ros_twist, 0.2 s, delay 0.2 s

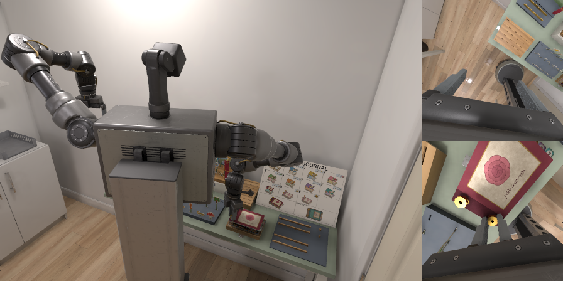R 302 -264 871, 0 0 -100, -89 -46 0, 20. L 425 436 1292, 0 0 -100, 0 -100 0, 110. Base. Camera -719 -216 1797, 89 6 -45, 8 -100 3

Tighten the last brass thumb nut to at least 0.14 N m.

right_twist: {linear: {x: 0.000, y: -0.004, z: 0.000}, angular: {x: 0.00, y: -0.01, z: -0.02}}
right_gripper: {position: 0.036}
left_twist: {linear: {x: 0.000, y: 0.000, z: 0.000}, angular: {x: 0.00, y: 0.00, z: 0.00}}
left_gripper: {position: 0.110}
cmd_vel: {linear: {x: 0.000, y: 0.000}, angular: {z: 0.00}}
